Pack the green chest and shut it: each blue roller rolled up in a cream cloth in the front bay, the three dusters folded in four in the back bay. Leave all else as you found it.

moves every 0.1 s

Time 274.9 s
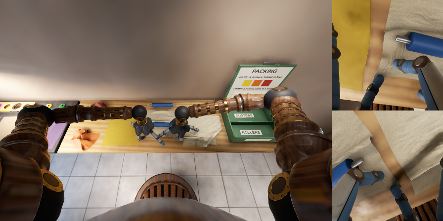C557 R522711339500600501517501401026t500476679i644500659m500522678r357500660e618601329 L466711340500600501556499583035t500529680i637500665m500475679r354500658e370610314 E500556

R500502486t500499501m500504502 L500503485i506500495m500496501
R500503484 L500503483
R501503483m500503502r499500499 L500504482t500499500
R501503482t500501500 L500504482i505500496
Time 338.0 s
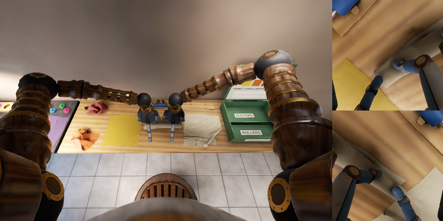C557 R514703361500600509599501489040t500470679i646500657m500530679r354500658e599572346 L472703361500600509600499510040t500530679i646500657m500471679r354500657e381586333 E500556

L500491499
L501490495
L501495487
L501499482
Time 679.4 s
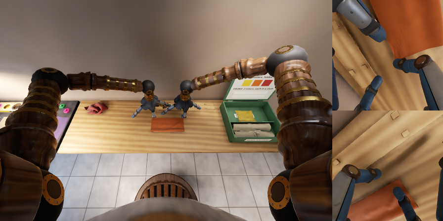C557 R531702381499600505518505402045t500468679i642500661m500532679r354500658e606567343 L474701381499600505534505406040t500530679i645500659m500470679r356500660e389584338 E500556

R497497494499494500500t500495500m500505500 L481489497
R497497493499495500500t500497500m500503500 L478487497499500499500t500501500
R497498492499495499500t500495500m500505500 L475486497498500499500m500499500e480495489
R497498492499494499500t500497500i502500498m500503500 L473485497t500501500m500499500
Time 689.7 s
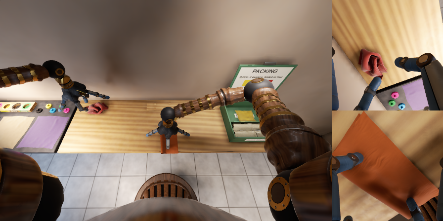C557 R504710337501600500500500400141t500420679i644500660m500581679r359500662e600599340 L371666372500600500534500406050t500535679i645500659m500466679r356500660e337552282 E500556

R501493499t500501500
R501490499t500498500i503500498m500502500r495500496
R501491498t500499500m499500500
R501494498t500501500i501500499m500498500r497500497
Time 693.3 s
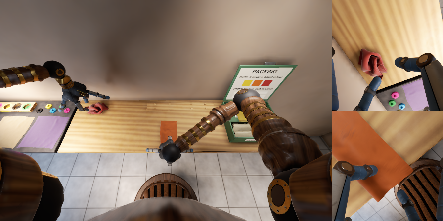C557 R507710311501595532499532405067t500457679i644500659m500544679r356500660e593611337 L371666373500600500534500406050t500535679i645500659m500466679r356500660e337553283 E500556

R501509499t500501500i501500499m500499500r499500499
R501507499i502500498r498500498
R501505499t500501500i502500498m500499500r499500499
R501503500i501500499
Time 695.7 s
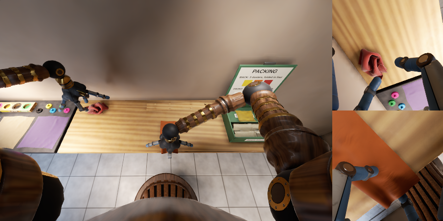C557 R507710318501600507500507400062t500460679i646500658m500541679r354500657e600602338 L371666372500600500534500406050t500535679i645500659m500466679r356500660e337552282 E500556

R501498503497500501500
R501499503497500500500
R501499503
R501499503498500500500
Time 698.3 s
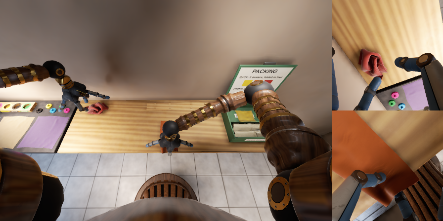C557 R507710317500600502500502400019t500482679i646500657m500520679r354500657e601601338 L371666372500600500534500406050t500535679i645500659m500466679r356500660e337552283 E500556

R501499498m500494500
R501500498t500508496i498500502m500489494r503500503
R501500498t500515491i493500506m500479487r507500506
Rt500520487i492500506m500473481r507500506
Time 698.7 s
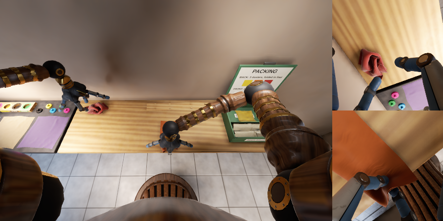C557 R507710317500600502500502400000t500490676i642500661m500510675r358500661e601601338 L371666372500600500534500406050t500535679i645500659m500466679r356500660e337552283 E500556

Rt500495503i502500498m500506504r498500498
Rt500502499i502500498m500496498r499500499
Rt500509494i496500503m500486491r505500504
Rt500516490i492500506m500478485r508500506
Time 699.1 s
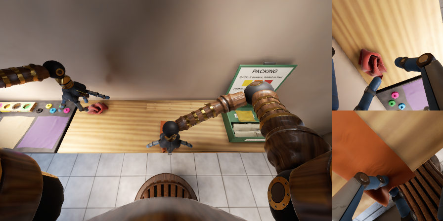C557 R507710317500600502500502400000t500490676i640500662m500509675r360500662e601602338 L371666372500600500534500406050t500535679i645500659m500466679r356500660e337552283 E500556

Ri492500506r508500506
R501499498i492500505r508500506
Ri492500505r508500505
Ri492500505r508500505
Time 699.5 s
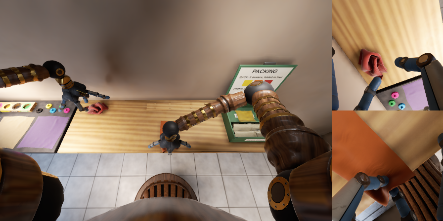C557 R507710317500600502500502400000t500491676i630500669m500510675r370500670e601602338 L371666372500600500534500406050t500535679i645500659m500466679r356500660e337552283 E500556

Ri492500505r508500505
Ri492500504r508500505
Ri492500504r509500505
Ri493500504r506500503
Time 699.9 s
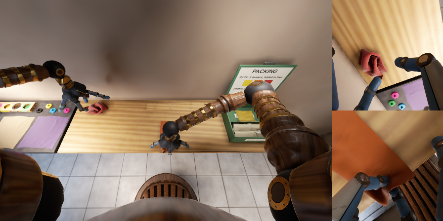C557 R507710317500600502500502400000t500491676i621500674m500510675r380500675e601602338 L371666372500600500534500406050t500535679i645500659m500466679r356500660e337552283 E500556

hold
Ri496500502r503500501
Rr503500501
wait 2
R501496500499500500500
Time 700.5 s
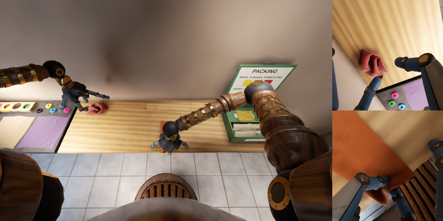C557 R507710317500600502500502400000t500491676i616500677m500510675r384500677e601602338 L371666372500600500534500406050t500535679i645500659m500466679r356500660e337552283 E500556

R501493501498500500500
R501490503498500500500
R501488504498500500500
R501487505497500500500
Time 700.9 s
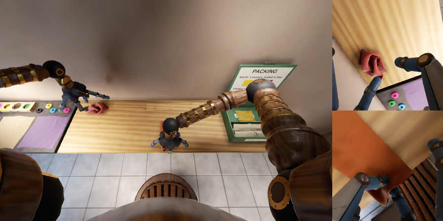C557 R507706318501600499500499400000t500491676i616500677m500510675r384500677e602599339 L371666372500600500534500406050t500535679i645500659m500466679r356500660e337552282 E500556

R500487505497500500500
R500488507497500500500
R501488509496500500500
R501487511495500500500
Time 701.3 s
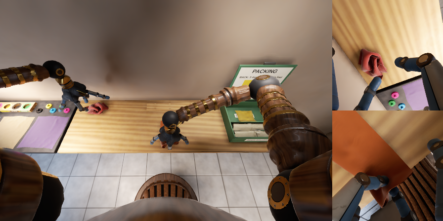C557 R507700321501600494500494400000t500491676i616500677m500510675r384500677e604594340 L371666372500600500534500406050t500535679i645500659m500466679r356500660e337552282 E500556

R500487513495500501500
R500490514496500500500
R501492515496500500500
R501494515495500500500
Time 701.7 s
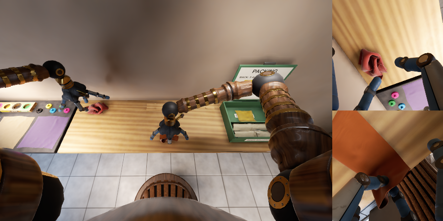C557 R507696327500599487500487401000t500491676i616500677m500510675r384500677e605591341 L371666372500600500534500406050t500535679i645500659m500466679r356500660e337552282 E500556

R500497517494501500500
R500498518494501500500
R500498519494500500500
R500498519494500500500
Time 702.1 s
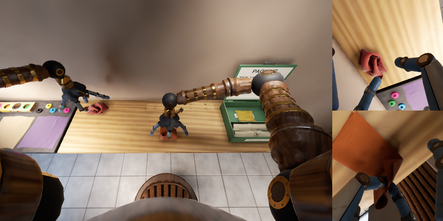C557 R507695335500597477499477403000t500491676i616500677m500510675r384500677e604590341 L371666372500600500534500406050t500535679i645500659m500466679r356500660e337552282 E500556

R500499518494500500500
R500501519494500501500
R500503519494500501500
R501506519494500500500
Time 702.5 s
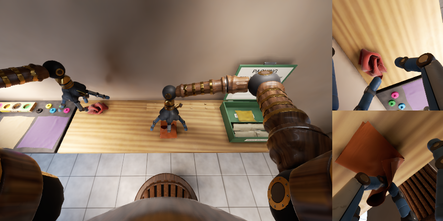C557 R506695344500595468499468405000t500491676i616500677m500510675r384500677e601591342 L371666372500600500534500406050t500535679i645500659m500466679r356500660e337552282 E500556

R501507519494500500500
R500508517494500500500
R500508515494500500500
R501508513496500500500
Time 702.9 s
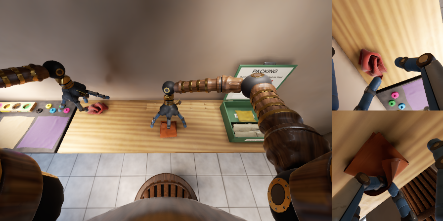C557 R506699351500591458499458409000t500491676i616500677m500510675r384500677e596595342 L371666372500600500534500406050t500535679i645500659m500466679r356500660e337552282 E500556

R501508512497500500500
R501509511497500500500
R500509510498500500500
R500508509498500500500
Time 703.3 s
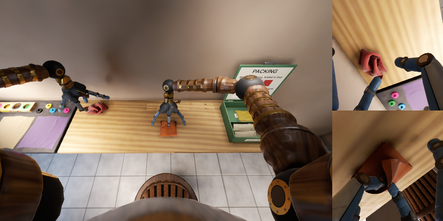C557 R506703356500589454500454411000t500491676i616500677m500510675r384500677e591598343 L371666372500600500534500406050t500535679i645500659m500466679r356500660e337552282 E500556

R501507508498500500500
R501506505498500500500
R501505503498500500500m500478485
hold
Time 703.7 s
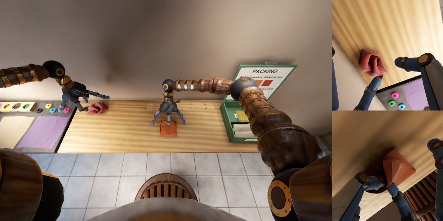C557 R506706359500587450500450413000t500491676i616500677m500510675r384500677e587601343 L371666372500600500534500406050t500535679i645500659m500466679r356500660e337552282 E500556

hold
hold
hold
R501499500504500500500t500509494i499500501m500485490r501500500
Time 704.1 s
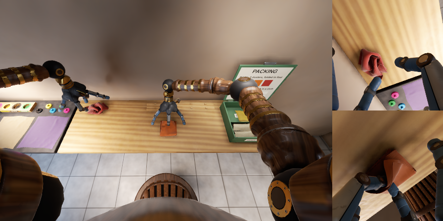C557 R506706359500587450500450413000t500491676i616500677m500510675r384500677e586601343 L371666372500600500534500406050t500535679i645500659m500466679r356500660e337552282 E500556

R501499500508500500500t500506497m500490495
R502499500509500500500t500503499m500494497
R501500500509500500500t500502499m500496498r499500500
R501500501509500500500t500500499i508500496m500498499r492500496
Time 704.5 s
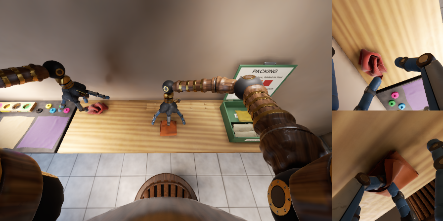C557 R506706360500592461500461408000t500490677i615500678m500510676r385500677e590598343 L371666372500600500534500406050t500535679i645500659m500466679r356500660e337552282 E500556

R501500502509500500500t500496501i517500491m500504501r483500491
R501500502508500500500t500492502i528500482m500509503r475500485
R501501502507500501500i523500484r482500488
R501501503507500501500t500492501i515500488m500508502r486500489
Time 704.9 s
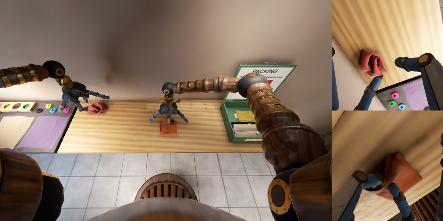C557 R506707362500596473500473404014t500483678i639500663m500516678r362500664e593595343 L371666372500600500534500406050t500535679i645500659m500466679r356500660e337552282 E500556

R501501503507500500500t500497501m500504501r492500493
R501501504506500500500t500495500m500505500
R501501505506500500500t500497500m500503500r497500498
R501501505507500500500t500495500m500505500
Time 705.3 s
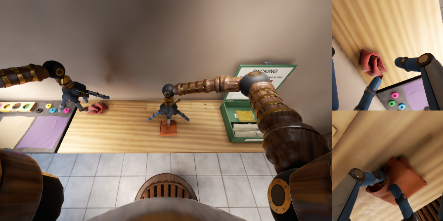C557 R506708365500598482500482402025t500478679i645500657m500522679r355500658e594593343 L371666372500600500534500406050t500535679i645500659m500466679r356500660e337552282 E500556

R500500505506500500500t500498500m500503500
R501500506506500500500t500496500m500505500
R502500508506500500500m500503500
R501499510505500500500t500496500m500504500
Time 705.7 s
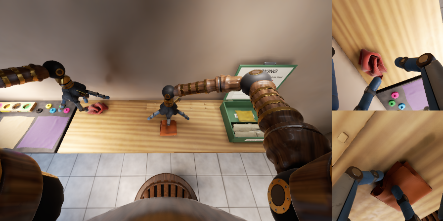C557 R506708368501600491500491400033t500473679i646500657m500526678r354500658e595592344 L371666372500600500534500406050t500535679i645500659m500466679r356500660e337552282 E500556

R501498511505500501500
R501498511506500501500t500497500m500503500
R501499510506500500500t500497500m500503500
R500499509505500500500m500503500
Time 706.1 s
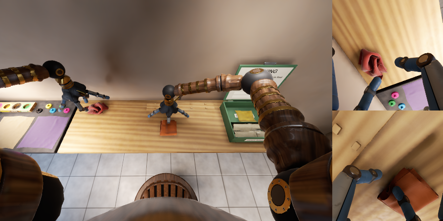C557 R506708374500600499500499400040t500470679i646500657m500530678r354500658e595590344 L371666372500600500534500406050t500535679i645500659m500466679r356500660e337552282 E500556

R500498508505500500500t500497500m500503500
R501497506t500497500m500504500
R501495505t500497500
R501492505499500500500t500496500m500505500
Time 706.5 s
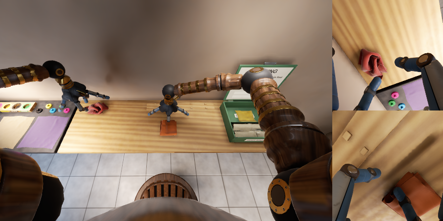C557 R506707377500600503500503400048t500466679i646500657m500533678r354500658e595589345 L371666372500600500534500406050t500535679i645500659m500466679r356500660e337552282 E500556

R501489504
R501490503t500495500m500505500
R501492502
R501495500
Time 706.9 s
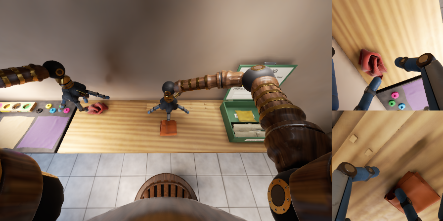C557 R506703379500600502500502400058t500461679i646500657m500538678r354500658e595587345 L371666372500600500534500406050t500535679i645500659m500466679r356500660e337552282 E500556

hold
R501499499
hold
R501499497
R501500488499500500500
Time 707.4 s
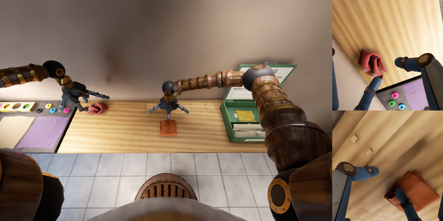C557 R506703378500600502500502400059t500460679i646500657m500539678r354500658e595587345 L371666372500600500534500406050t500535679i645500659m500466679r356500660e337552282 E500556

R502500478t500499500m500501500
R502500470
R502500466499500500500
R501500468
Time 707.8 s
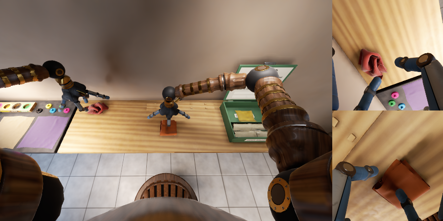C557 R506703366500600501500501400061t500460679i646500657m500540678r354500658e598587344 L371666372500600500534500406050t500535679i645500659m500466679r356500660e337552282 E500556

R501501472499500500500
R502503477
R502504481
R501505486
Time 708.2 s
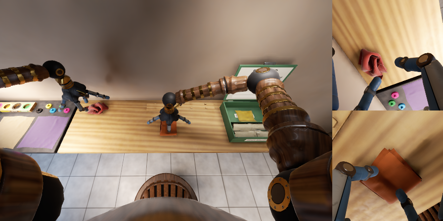C557 R507704356500600501499501400061t500459679i646500657m500540678r354500658e600589343 L371666372500600500534500406050t500535679i645500659m500466679r356500660e337552282 E500556

R501507490
R501508494
R501507498
R500506499
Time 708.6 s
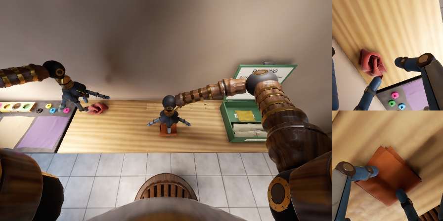C557 R507708355501600500500500400061t500459679i646500657m500540678r354500658e599591343 L371666372500600500534500406050t500535679i645500659m500466679r356500660e337552282 E500556

R500506499
R501505499
R501503499
R501501499
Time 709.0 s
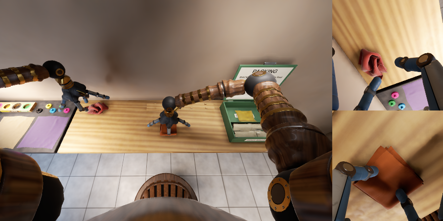C557 R506710355501600500500500400061t500460679i646500657m500540678r354500658e599592342 L371666372500600500534500406050t500535679i645500659m500466679r356500660e337552282 E500556

hold
hold
R501500494
R502500489
R502500484t500500501
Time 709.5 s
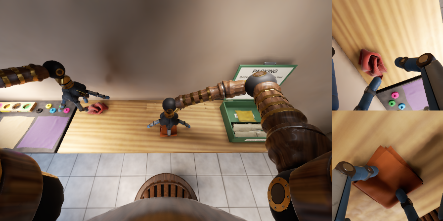C557 R507710352500600500499500400061t500459679i646500657m500540678r354500658e599593342 L371666372500600500534500406050t500535679i645500659m500466679r356500660e337552282 E500556

R501500481
R501500478
R501500476
R501500475
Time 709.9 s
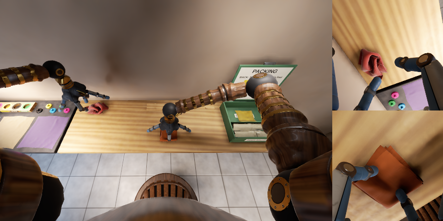C557 R507710343500600501499501400061t500459679i646500657m500540678r354500658e601594341 L371666372500600500534500406050t500535679i645500659m500466679r356500660e337552282 E500556

R501500474
R501501474t500501499
R502501474
R502500475
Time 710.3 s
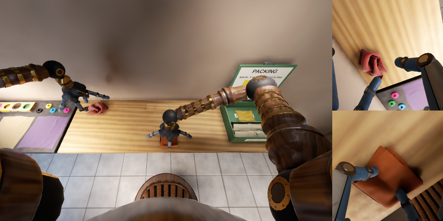C557 R507710332500600501499501400061t500460679i646500657m500540678r354500658e601596340 L371666372500600500534500406050t500535679i645500659m500466679r356500660e337552282 E500556

R502500477
R501500479
R501500482
R501500484
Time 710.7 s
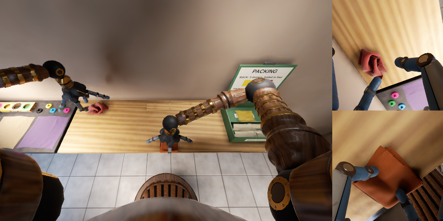C557 R507710324500600501499501400061t500460679i646500657m500540678r354500658e601599339 L371666372500600500534500406050t500535679i645500659m500466679r356500660e337552282 E500556

R501500488
R501500493
hold
hold
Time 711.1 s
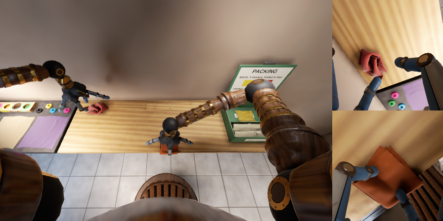C557 R507710321500600501500501400061t500460679i646500657m500540678r354500658e601600339 L371666372500600500534500406050t500535679i645500659m500466679r356500660e337552283 E500556

R501496499
R501493499
R500492498
R500492497
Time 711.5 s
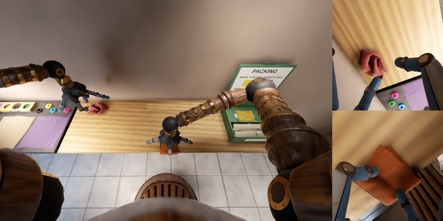C557 R507707321500600500499500400061t500460679i646500657m500540678r354500658e602598339 L371666372500600500534500406050t500535679i645500659m500466679r356500660e337552282 E500556

R500494494505500500500
R500497491510500500500
R500499486512500500500
R500500483513500500500
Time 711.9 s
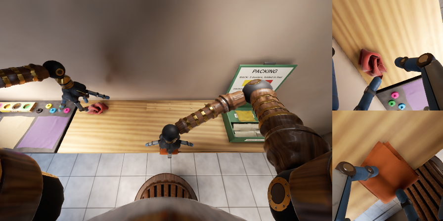C557 R507706317501599514499514401061t500460679i646500657m500540678r354500658e599600339 L371666372500600500534500406050t500535679i645500659m500466679r356500660e337552282 E500556

R500499482513500500500
R501499482513500500500
R501500485513500500500
R501501488512500500500e479513500
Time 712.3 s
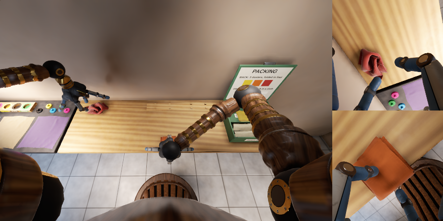C557 R507706311500594533499533406061t500460679i646500657m500540678r354500658e593608339 L371666372500600500534500406050t500535679i645500659m500466679r356500660e337552283 E500556

R501503492507500500500
R501506496
R501510497
R501513497
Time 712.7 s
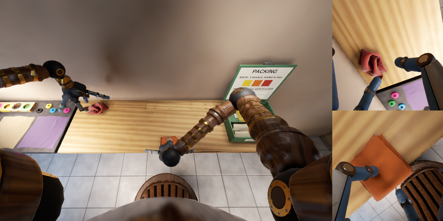C557 R507710310501593537499537407061t500460679i646500657m500540678r354500658e589611338 L371666373500600500534500406050t500535679i645500659m500466679r356500660e337553283 E500556

R501511498
R501507499
R501504501
R501501503
